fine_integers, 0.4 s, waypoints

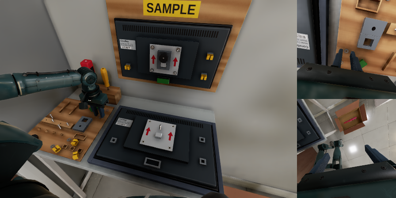R 305 -325 317, 0 0 -100, 0 -100 0, 110. L 430 437 33, 0 -1 -100, -11 99 -1, 24. Base. Head 24 41. Camera 106 34 532, 69 31 -66, 41 -91 0
30496,-32497,31688,31368,-11,-48,11000,43021,43673,3340,1786,-31317,148,2404,0,0,0,4194,7198

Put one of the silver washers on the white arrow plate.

30505,-32472,31691,31423,-12,2,11000,43020,43677,1928,1773,-31325,137,2404,-35,12,4,4190,7198
